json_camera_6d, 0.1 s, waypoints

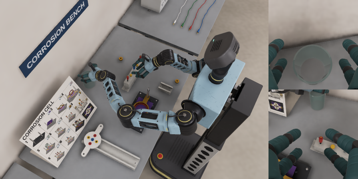R 10 -112 1519, -78 29 56, 9 -83 55, 38, tips 19 -27 131, 19 27 131, -19 27 131, -19 -27 131. L -292 -106 1607, -65 -17 74, 64 -66 40, 92, tips 19 54 131, 19 -54 131, -19 -54 131, -19 54 131. Base. Camera 2329, 3 -50 -87
{"right": {"position": [0.010, -0.112, 1.519], "rotation": [-0.619, -0.476, -0.625, 0.086, -0.832, 0.549], "gripper": 0.038, "thumb": [0.019, -0.027, 0.131], "index": [0.019, 0.027, 0.131], "middle": [-0.019, 0.027, 0.131], "ring": [-0.019, -0.027, 0.131]}, "left": {"position": [-0.292, -0.106, 1.607], "rotation": [-0.419, -0.731, -0.539, 0.636, -0.659, 0.401], "gripper": 0.092, "thumb": [0.019, 0.054, 0.131], "index": [0.019, -0.054, 0.131], "middle": [-0.019, -0.054, 0.131], "ring": [-0.019, 0.054, 0.131]}, "base": [0.000, 0.000, 0.000]}

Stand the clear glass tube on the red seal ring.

{"right": {"position": [-0.007, -0.173, 1.562], "rotation": [-0.581, -0.589, -0.561, 0.342, -0.803, 0.489], "gripper": 0.037, "thumb": [0.019, -0.027, 0.131], "index": [0.019, 0.027, 0.131], "middle": [-0.019, 0.027, 0.131], "ring": [-0.019, -0.027, 0.131]}, "left": {"position": [-0.292, -0.106, 1.607], "rotation": [-0.422, -0.732, -0.536, 0.635, -0.660, 0.402], "gripper": 0.092, "thumb": [0.019, 0.054, 0.131], "index": [0.019, -0.054, 0.131], "middle": [-0.019, -0.054, 0.131], "ring": [-0.019, 0.054, 0.131]}, "base": [0.001, -0.001, 0.000]}
